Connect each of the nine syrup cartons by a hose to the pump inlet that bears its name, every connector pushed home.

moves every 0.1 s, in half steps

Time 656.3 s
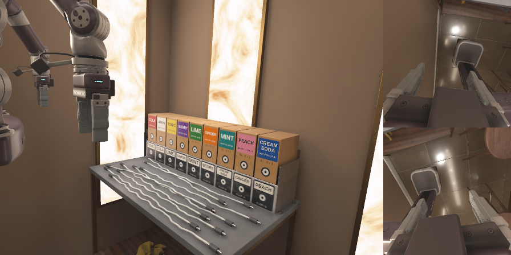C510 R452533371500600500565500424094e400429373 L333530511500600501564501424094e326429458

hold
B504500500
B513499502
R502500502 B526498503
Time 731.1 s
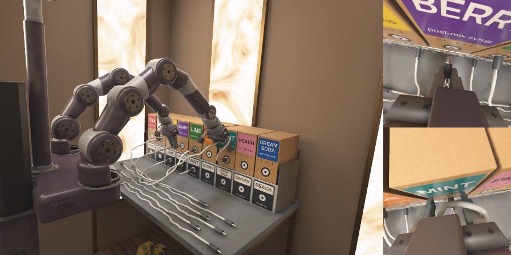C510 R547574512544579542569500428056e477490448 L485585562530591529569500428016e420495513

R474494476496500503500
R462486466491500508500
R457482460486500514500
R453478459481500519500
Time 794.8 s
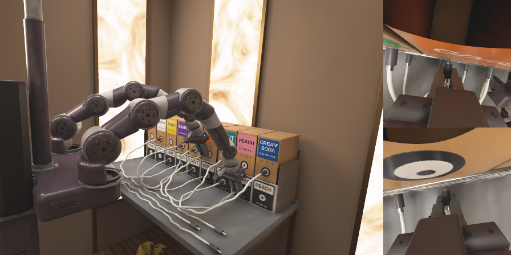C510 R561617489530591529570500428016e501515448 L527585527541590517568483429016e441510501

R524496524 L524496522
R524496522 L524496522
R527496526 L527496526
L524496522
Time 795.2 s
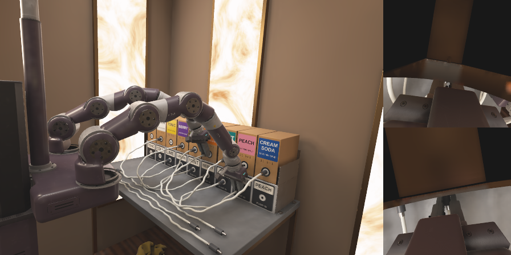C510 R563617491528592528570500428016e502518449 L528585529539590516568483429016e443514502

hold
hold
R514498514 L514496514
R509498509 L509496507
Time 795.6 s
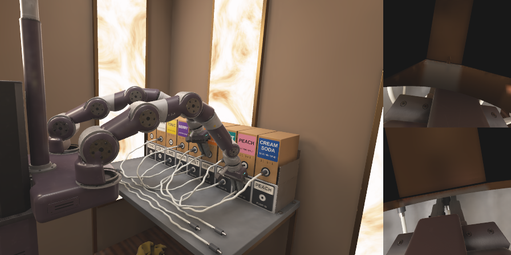C510 R563617491529591528570500428016e502518449 L528585529540590516568483429016e443514502

R500498502 L502496502
R495498497501500496518 L495496497503500495518
R493498497 L495496497
L493498495
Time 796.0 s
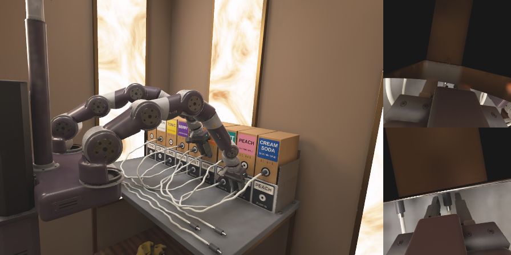C510 R563617491530591529570499428034e501515448 L529585529541589518568483429034e441511501

R493494497
R495494497 L493494497
R493490495 L491492497
R489480492 L487486496
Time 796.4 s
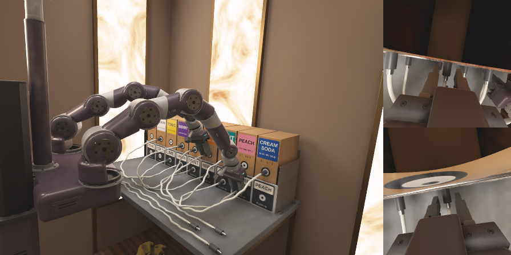C510 R562616490531591529570499428034e500514448 L528584528541589518568483429034e441509501

R481458485 L478472489
R474436478 L465460483500498502500
R471414472 L450452482503492504500
R471402470500502502500 L438452482503488504500
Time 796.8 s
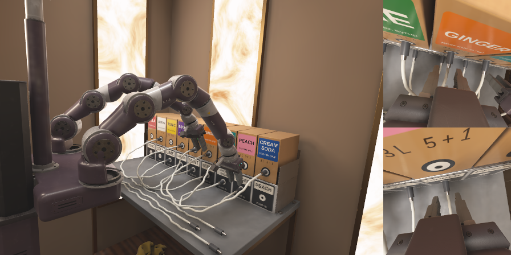C510 R557602485531590529570499428034e495503444 L520576525540589520571484431034e435501498

R474398466500506502500 L431460489503482504500
R477400459500510502500 L427472498503478506500
R479408445498518502500 L424486508503474506500
R483418432498526502500 L423496514503470506500
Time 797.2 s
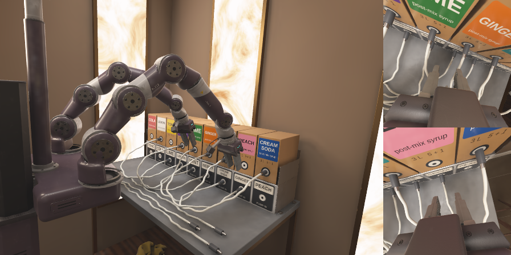C510 R554584477532591527564500423034e485489436 L507571524535590527579487441034e426490495

R486436423498532502500 L422500517503468506500
R491452420497536505500 L422502517503468504500
R497472421497540505500 L422502517503468504500
R500486423496540503500 L422500517503468506500
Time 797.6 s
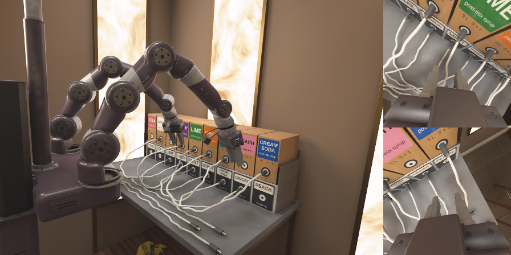C510 R552574459536592517540501408034e477481429 L490572528525590536592490462034e419485494

R500494425498540502500 L421500515501468506500
R502496427498540502500 L421500515501468506500
R501496429498538502500 L423502514501468506500
R502496435498536502500 L430500515501472504500
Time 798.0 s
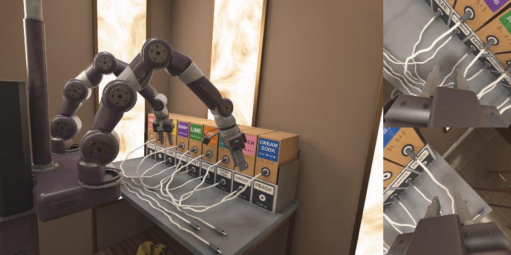C510 R553573445538592506514501401034e476480425 L474572531513590541598493483034e413481493

R500496449498528502500 L445500511501478504500
R499496466498518500500 L462500506501484504500
L481500505
R499498494
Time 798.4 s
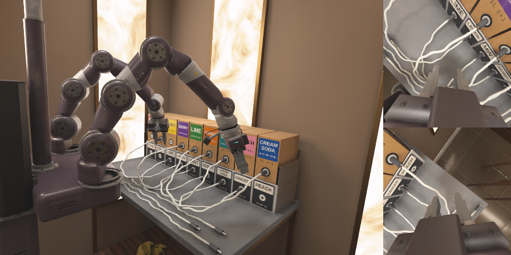C510 R553573439537593502503500400034e475479423 L468573532508591542600495492034e410480493

L496498501
R498498500500502500500
R496496501
R496496501500500500500
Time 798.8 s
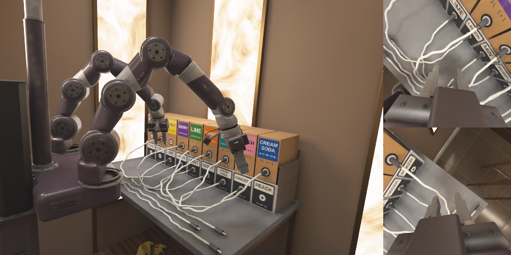C510 R553573439537593501502500400034e475479423 L468573532508591542600495492034e410480493

hold
hold
B500501500
B500510501
B500525501
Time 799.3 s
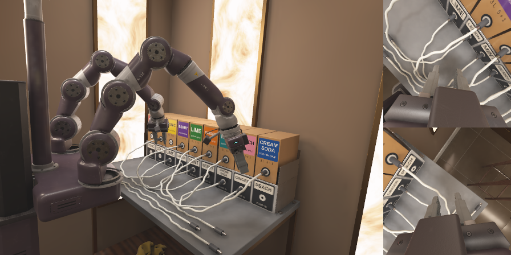C510 R553573439537593502503501400034e475479424 L468572533507590542600495492034e409480494

B500540502
B500549503
B500549503
B500542502
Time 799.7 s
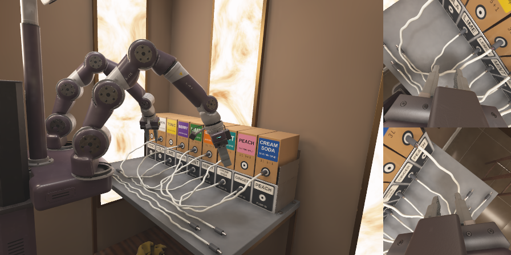C510 R539572455538593501504500400034e462479438 L453573548508591541600495493034e396480507

B500527501
hold
hold
hold
